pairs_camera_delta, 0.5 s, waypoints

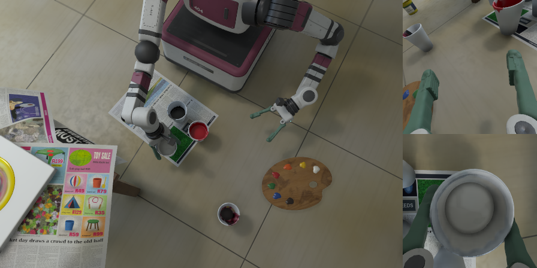R -134 57 1171, 27 54 79, -78 61 -16, 82. L 235 -25 1163, -78 58 24, -50 -81 31, 100. Camera 1245, -1 -26 -97

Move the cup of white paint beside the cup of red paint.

R: position x=+1 y=+3 z=+11 rotation rx=-0.1 ry=+0.3 rz=+1.0 grip=-1 | L: position x=+0 y=+0 z=+0 rotation rx=+0.2 ry=+0.1 rz=-0.5
